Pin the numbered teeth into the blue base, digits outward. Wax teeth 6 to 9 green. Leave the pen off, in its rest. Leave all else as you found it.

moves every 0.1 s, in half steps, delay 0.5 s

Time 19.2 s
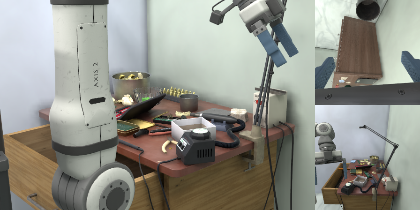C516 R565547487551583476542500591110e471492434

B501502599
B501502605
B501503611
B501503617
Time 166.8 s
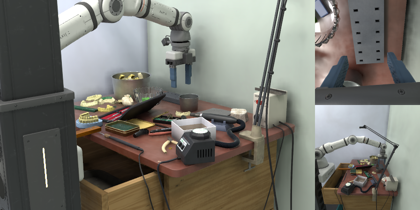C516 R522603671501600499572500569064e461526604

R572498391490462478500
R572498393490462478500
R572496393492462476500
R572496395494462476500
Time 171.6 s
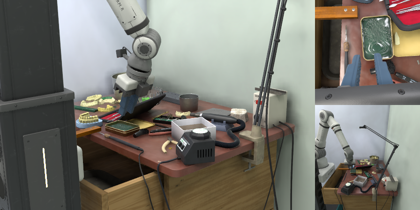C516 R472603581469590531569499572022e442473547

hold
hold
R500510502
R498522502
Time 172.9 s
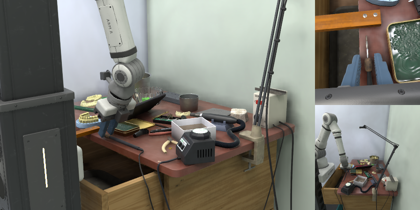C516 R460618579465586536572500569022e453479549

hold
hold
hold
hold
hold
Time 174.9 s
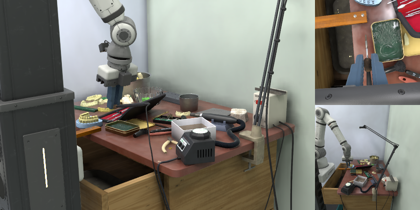C516 R467598582486598514574501567012e426467546

R506520502
R502508500
R500500500
hold
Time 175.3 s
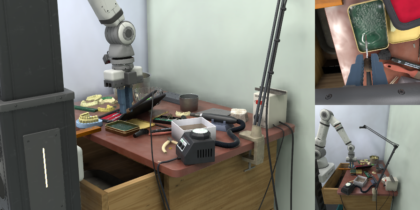C516 R476605585505600494576500565012e429470555

hold
hold
hold
hold
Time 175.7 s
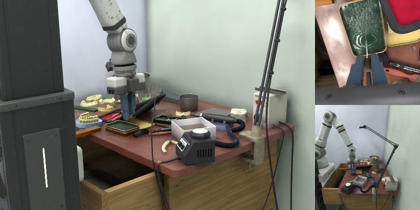C516 R478609586506600493576500565012e434472559

hold
hold
hold
hold
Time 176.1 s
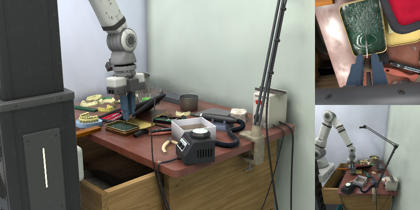C516 R478608586506600493576500565012e434472559

hold
R502504496
R506510492
R510516488
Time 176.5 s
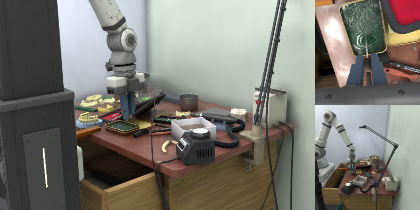C516 R478608586506600493576500565012e434472559

R510518488
R508518492
R502514496
hold
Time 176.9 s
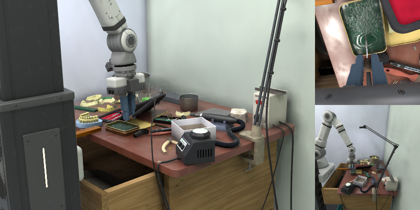C516 R478609585506600493576500565012e435473559

R500502500
hold
hold
hold
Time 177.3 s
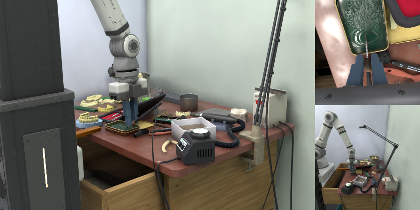C516 R480613583506600493576500565012e438474560

hold
hold
hold
hold
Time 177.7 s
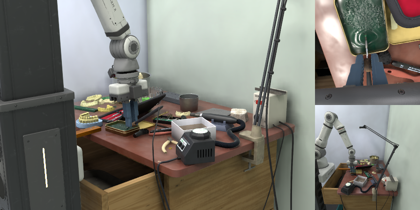C516 R480613583506600493576500565012e438474560

R500502500
hold
hold
hold
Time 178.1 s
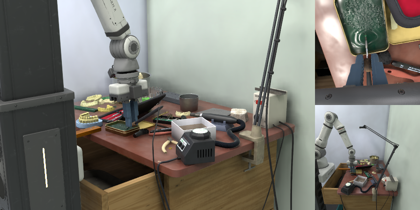C516 R480613583506600493576500565012e438474560

R498482500
R496460502
R486430508
R468416519498498500500
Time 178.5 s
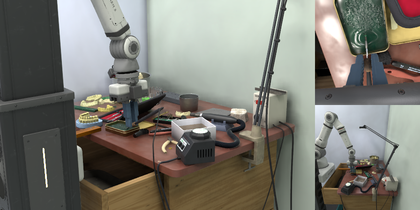C516 R480613583506600493576500565012e439475560

R433438539496500498500
R399474558494500496500
R381498568494500496500
R379500568494500496500
R383502564494500498500
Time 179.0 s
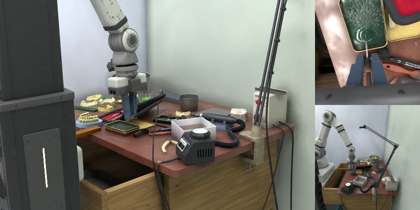C516 R478606584506600493576500565012e433471557

R391504560496500498500
R419510545498500498500
R448516529
R478514514
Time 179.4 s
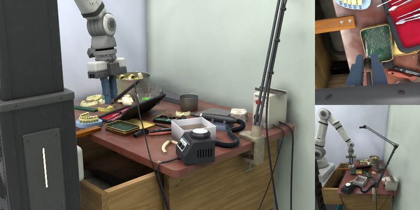C516 R458598596510599489576500565012e417467557

hold
R498500500
hold
R500500500
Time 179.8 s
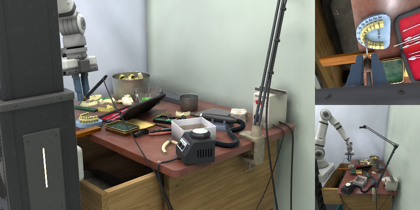C516 R440599605512598487576499565012e412467561

R504502498
R514506490
R524512482
R534518475
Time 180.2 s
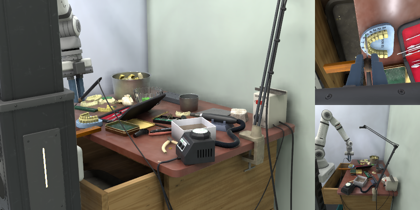C516 R437600607512598487576500565012e411468563

R534522473
R522520482
R506514494
R498508500
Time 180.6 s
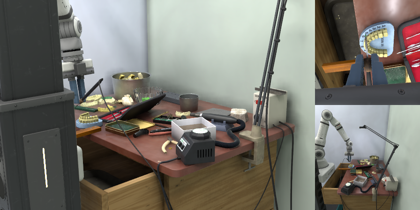C516 R438601606512598487576500565012e412468563

R496506500
R496502500
R496502500
R498500500
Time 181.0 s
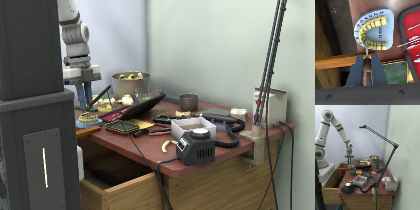C516 R444605602511598487576500565012e415469564

hold
hold
hold
hold
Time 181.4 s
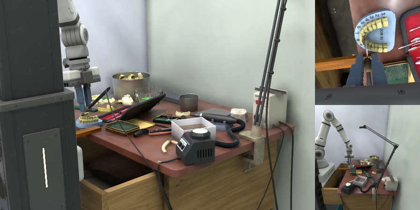C516 R443606602512598487576500565012e416470566

hold
R498500500
hold
hold
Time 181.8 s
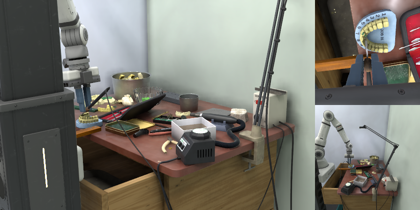C516 R443606602512598487576500565012e416470566

hold
hold
R500486500
R504472498
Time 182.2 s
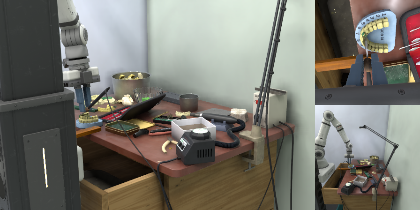C516 R443607602512598487576500565012e416470566

R522460490
R544458479
R571470467500500502500
R593488458
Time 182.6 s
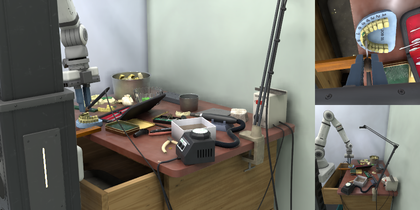C516 R443606602512598487576500565012e415469565

R607500452500500500500
R605508452
R587528458
R567550469500500498500
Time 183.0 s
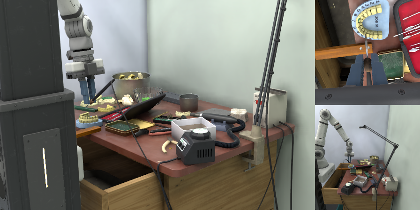C516 R448599599511599487576500565012e414467559

R546552479
R528536488
R512516494
hold
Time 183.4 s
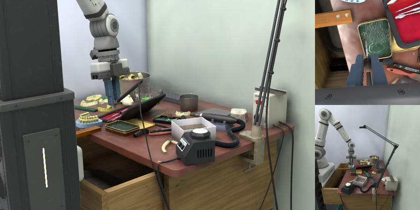C516 R469599590510599488576500565012e422468556

hold
hold
hold
hold
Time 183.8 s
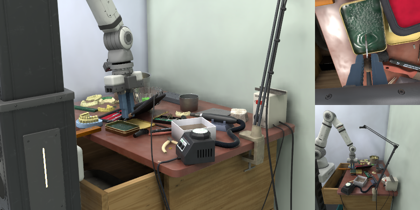C516 R477608586511599488576500565012e432472560

R502506496
R506512492
R510516488
R510518488
R506518490
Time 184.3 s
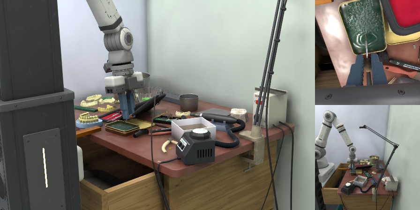C516 R478608586511599488576500565012e433472560

R504514496
hold
hold
R500500500
